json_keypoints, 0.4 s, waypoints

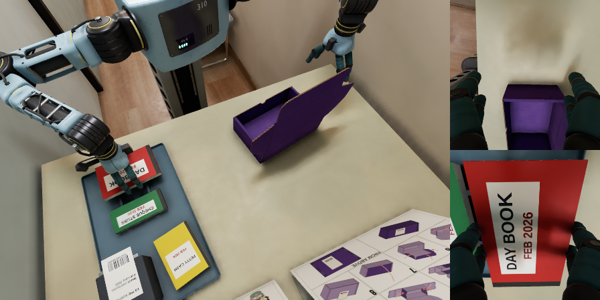R 296 -403 56, 0 0 -100, -99 16 0, 112, tips 19 -63 132, 19 66 131, -19 67 131, -19 -63 131. L 435 301 161, 0 0 -100, 100 -7 0, 112, tips 19 66 131, 19 -66 131, -19 -66 131, -19 66 131. Base. Camera 716 -313 706, -40 26 -88, 60 80 -3
{"right": {"points": [296.2, -402.9, 176.0, 360.6, -413.7, 55.8, 230.6, -392.6, 56.3], "thumb": [18.6, -63.3, 131.6], "index": [18.6, 66.5, 130.6], "middle": [-18.6, 66.6, 130.6], "ring": [-18.6, -62.8, 131.2]}, "left": {"points": [434.9, 300.8, 280.6, 500.3, 296.1, 160.5, 369.0, 305.7, 160.7], "thumb": [18.6, 66.0, 131.2], "index": [18.6, -66.1, 130.9], "middle": [-18.6, -66.1, 131.2], "ring": [-18.6, 66.2, 130.9]}, "base": [0.0, 0.0, 0.000]}

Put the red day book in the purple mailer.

{"right": {"points": [340.1, -241.1, 211.8, 398.2, -248.8, 91.5, 280.7, -233.0, 92.2], "thumb": [18.6, -52.6, 134.5], "index": [18.6, 47.5, 135.6], "middle": [-18.6, 47.9, 135.9], "ring": [-18.6, -44.6, 135.0]}, "left": {"points": [435.7, 301.5, 279.9, 501.2, 296.7, 159.8, 369.8, 306.4, 160.0], "thumb": [18.6, 65.0, 131.6], "index": [18.6, -66.0, 131.0], "middle": [-18.6, -66.0, 131.3], "ring": [-18.6, 66.1, 131.0]}}
